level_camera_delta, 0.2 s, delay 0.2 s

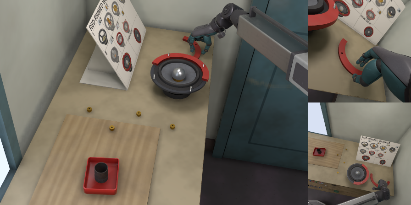R 256 1021 1390, 1 100 -1, -93 1 38, 32, tips 15 24 122, 24 71 123, 6 71 123, -8 31 78, -18 32 70. Base. Camera 1059, 5 70 72, 100 -7 0

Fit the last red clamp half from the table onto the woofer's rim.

R500524499500500500500t500500500i500499500m500500500r500500499l500500500 B500500500
